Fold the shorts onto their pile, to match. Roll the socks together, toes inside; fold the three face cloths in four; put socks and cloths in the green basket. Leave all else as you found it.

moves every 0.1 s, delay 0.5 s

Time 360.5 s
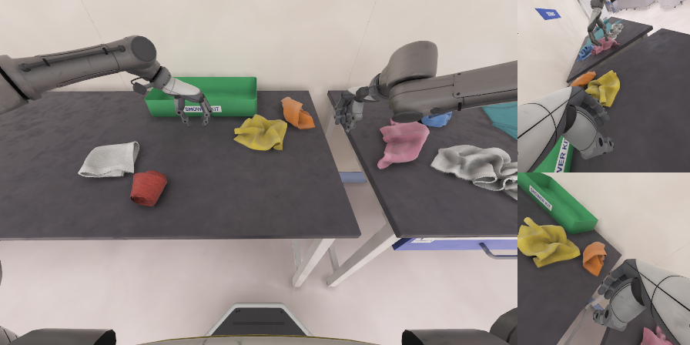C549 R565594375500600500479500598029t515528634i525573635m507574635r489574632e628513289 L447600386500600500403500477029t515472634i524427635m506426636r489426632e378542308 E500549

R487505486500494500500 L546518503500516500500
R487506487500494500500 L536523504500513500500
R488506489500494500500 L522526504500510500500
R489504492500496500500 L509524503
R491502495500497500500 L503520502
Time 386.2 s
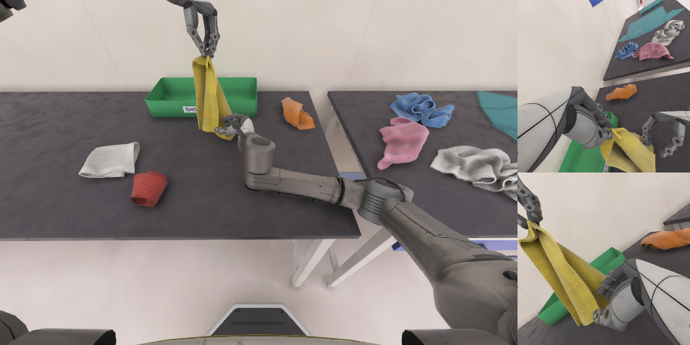C549 R467602385417531545547499588028t515528634i525573635m507572635r489573631e577608312 L462551398500600500421500438000t517458634i525444636m509443636r489449631e393517312 E500549

Rt501503500i500496500m500496500r500495500 Lt506458476
Rt501503500i500496500m500496500r500495500 Lt506458476
Rt501503500i500495500m500496500r500495500 Lt506458476
Rt501503500i500495500m500496500r500495500 Lt506458476
Rt501503500i500495500m500496500r500497500 Lt506458476
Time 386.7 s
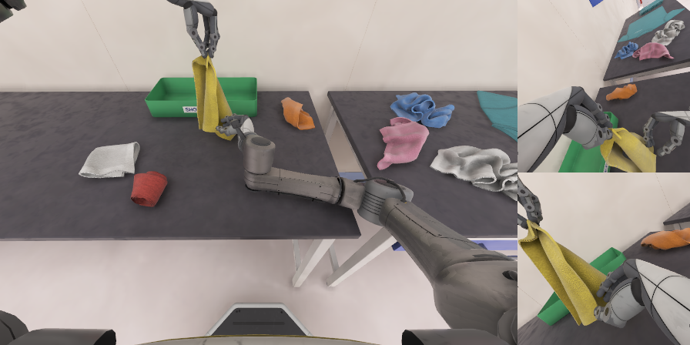C549 R467602385417531545547499588015t516534634i525566635m507566635r489564631e577608312 L462551398500600500421500438000t517458634i525444636m509443636r489449631e393517312 E500549

Rt500503500i500495500m500496500 Lt506458476
Rt500503500m500496500 Lt506458476
Rt500503501 Lt506458476
Rt501503501 Lt506458476
Rm500501500 Lt506458476
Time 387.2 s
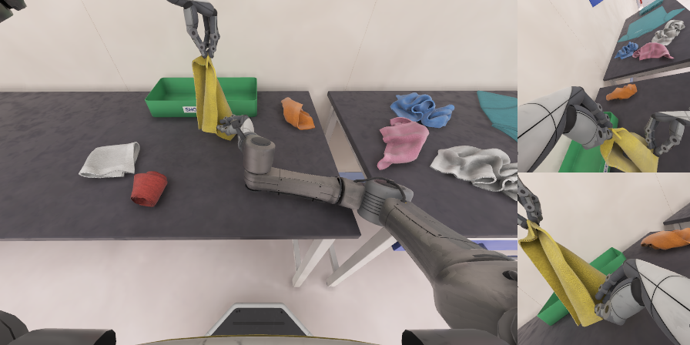C549 R467602385417531545547499588004t517539634i525560635m507560635r489557632e577608312 L462551398500600500421500438000t517458634i525444636m509443636r489449631e393517312 E500549

Rt501509497i498495498m500498499 Lt506458476
Rt502518493i497490496m500495498 Lt506458476
Rt503526487i496485493m499492496 Lt506458476
Rt502522490i497487494m499494497 Lt506458476
Rt501513495i498491497m499497499 Lt506458476
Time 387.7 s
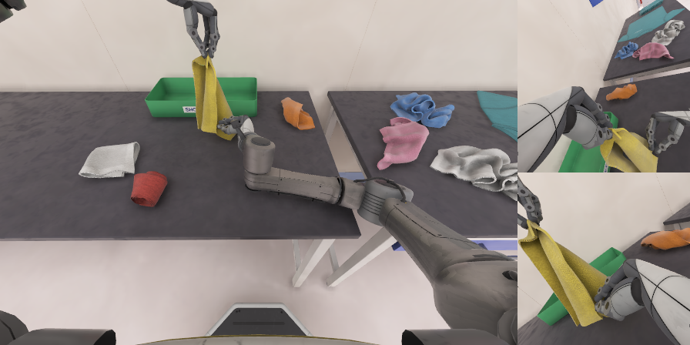C549 R467602385417531545547499588000t517543635i525555636m507555635r489555632e577608312 L462551398500600500421500438000t517458634i525444636m509443636r489449631e393517312 E500549

Rt500502499i500495499m500500501 Lt506458476
Rt500499500i501497499m501501501 Lt506458476
Rt500499499i501498499 Lt506458476
Lt506458476
Lt506458476
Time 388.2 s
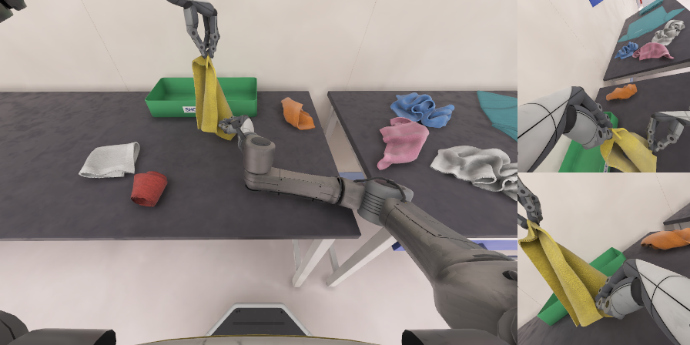C549 R467602385417531545547499588000t518548633i524556636m506552634r489555632e577608312 L462551398500600500421500438000t517458634i525444636m509443636r489449631e393517312 E500549

Ri500501500 Lt506458476
Lt506458476
Lt506458476
Lt506458476
Lt506458476
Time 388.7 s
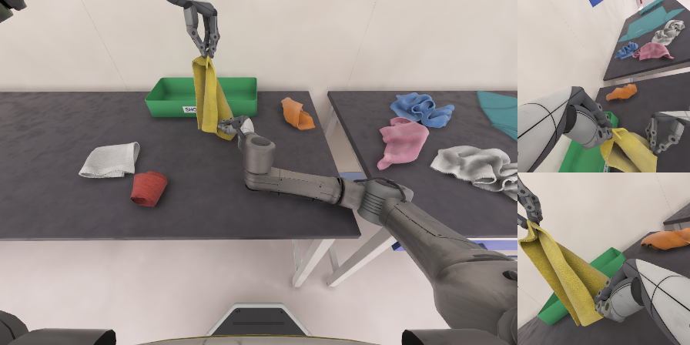C549 R467602385417531545547499588000t517542634i525553635m507553635r489555632e577608312 L462551398500600500421500438000t517458634i525444636m509443636r489449631e393517312 E500549

Lt506458476
Ri501502500 Lt506458476
R501496499 L501496499t506458476
R501490499e500491500 L501490499t506458476e503493503
R501482499t501503499i500503500e499483500 L501482498t506458476e503485503
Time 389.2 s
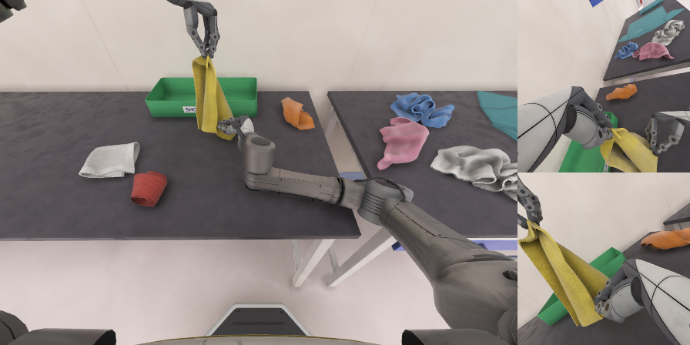C549 R467602385417531545547499588000t517542634i525552635m507553635r489555632e577608312 L462551398500600500421500438000t517458634i525444636m509443636r489449631e393517312 E500549

R500475498e499477501 L501475498t506458476e503479502
R500471498e499476502 L501472498t506458476e505478503
R501473499e499476501 L501473499t506458476e505478503
R501476500t501504499i501500500m500499500r500496500e500478500 L501476499t506458476e504479503
R501479499t504519493i498492496m499495497e500479500 L501479499t506458476e503481503
R500478499t507533484i496483492m499490495e499479500 L501478498t506458476e503481503
R501478499t509541477i494479488m499488493e499479500 L501478498t506458476e503481503
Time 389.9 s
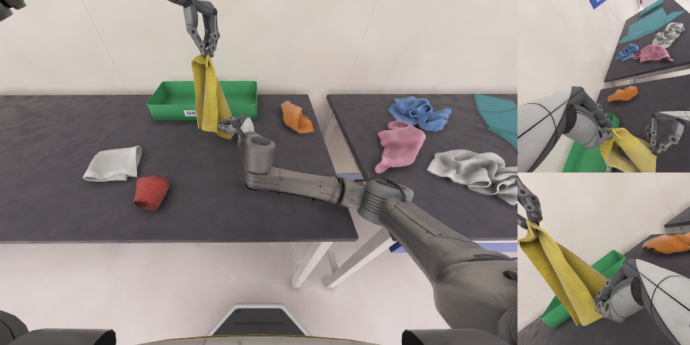C549 R467601384417531545547499588000t517542634i525552635m507553635r489555632e577608312 L462550398500600500421500438000t517458634i525444636m509443636r489449631e393517312 E500549

R501478499i494478488m499490494e500479500 L501478498t506458476e503480502
R501479498t508537479m499491495e500479500 L501480498t506458476e503481503
R501483498t507533480m500496498e500481499 L501483499t506458476e502483503
R501490499t504533480i492474487e499487498 L501489499t506458476e502488503
Rt504534480 Lt506458476
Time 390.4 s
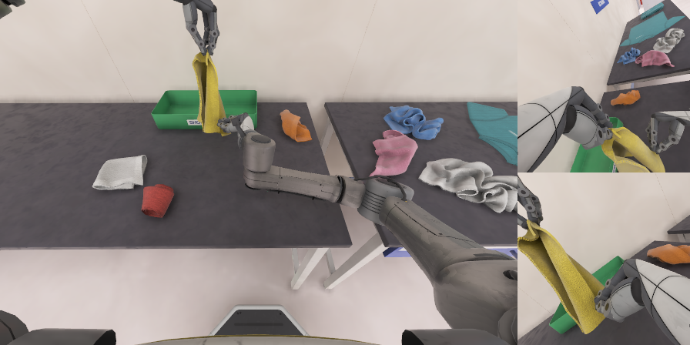C549 R467600385417531545547499588000t518544633i524552635m506551634r489552632e577607313 L462549398500600500421500438000t517458634i525444636m509443636r489449631e394517312 E500549

Rt504534480i492473486 Lt506458476
Rt504534480i491473486 Lt506458476
Rt504534480 Lt506458476
Rt504534479 Lt506458476
Rt504534479i491472486m499497499 Lt506458476
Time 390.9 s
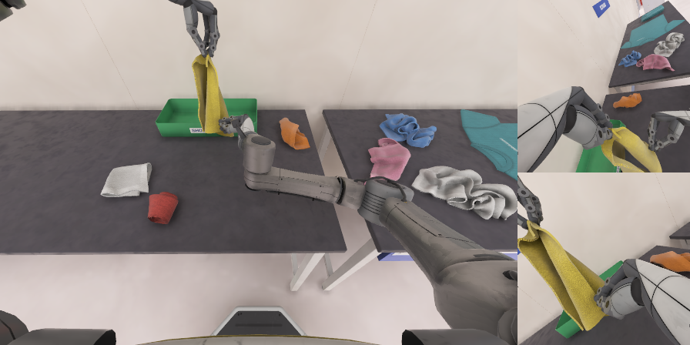C549 R468602384417531545547499588000t519551632i527556636m506544630r489552632e577608312 L462550398500600500421500438000t517458634i525444636m509443636r489449631e393517312 E500549

Rt504534479 Lt506458476
Rt504534479 Lt506458476
Rt504534479 Lt506458476
Rt504535478m499497498 Lt506458476
Rt504535478 Lt506458476
